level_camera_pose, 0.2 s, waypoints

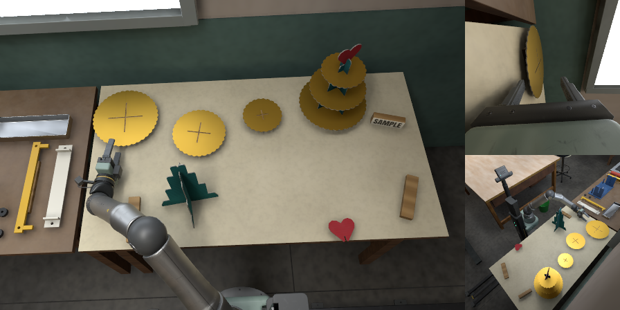R -466 1254 650, 7 14 99, 1 -99 14, 74. Base. Camera 1314, -3 90 44, 100 3 0
R384813413507514599501401514074 B500500500

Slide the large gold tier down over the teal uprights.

R384815416507514599501401514074
